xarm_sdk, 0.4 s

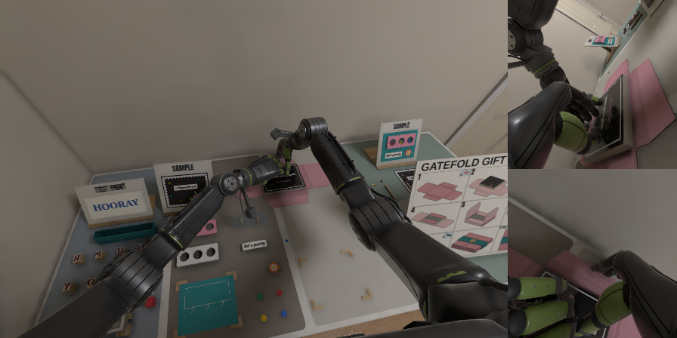R 622 -180 827, -20 15 -97, 98 9 -19, 95, tips 15 -9 124, 20 98 127, 5 105 125, -13 103 121, -28 101 104. L 563 -136 834, 49 -35 -80, -18 86 -48, 17, tips 13 -32 122, 21 -64 125, 4 -65 125, -12 -65 121, -27 -67 109. Base. Head -7 49. Camera 94 -8 1425, 65 -8 -76, -12 -99 0
right.set_servo_cartesian([621.6, -179.5, 827.2, -169.1, -9.7, 93.4])
right.set_gripper_position(839)
right.move_thumb(15.2, -8.5, 124.0)
right.move_index(20.4, 97.5, 126.6)
right.move_middle(4.6, 104.9, 125.2)
right.move_ring(-12.6, 102.9, 121.5)
right.move_little(-28.1, 101.5, 103.8)
left.set_servo_cartesian([563.1, -135.9, 833.9, -148.8, 21.0, -156.0])
left.set_gripper_position(152)
left.move_thumb(13.5, -32.4, 122.2)
left.move_index(21.1, -64.5, 125.4)
left.move_middle(4.3, -64.7, 125.1)
left.move_ring(-12.3, -64.8, 121.5)
left.move_little(-27.5, -67.1, 109.0)
base.move(0.0, 0.0, 0.0)
head.move(-7.0, 49.2)

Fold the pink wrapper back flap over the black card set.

right.set_servo_cartesian([616.5, -180.3, 821.8, -168.0, -9.8, 93.1])
right.set_gripper_position(714)
right.move_thumb(15.1, -9.3, 124.4)
right.move_index(20.6, 101.9, 125.2)
right.move_middle(3.9, 97.4, 126.1)
right.move_ring(-12.7, 102.7, 121.5)
right.move_little(-27.9, 101.8, 104.0)
left.set_servo_cartesian([559.5, -133.6, 811.6, -150.0, 20.0, -156.7])
left.set_gripper_position(418)
left.move_thumb(24.5, -1.9, 125.2)
left.move_index(21.0, -64.2, 125.7)
left.move_middle(4.3, -64.6, 125.1)
left.move_ring(-12.3, -64.5, 121.5)
left.move_little(-27.3, -67.1, 109.0)
base.move(0.2, -0.1, 0.0)
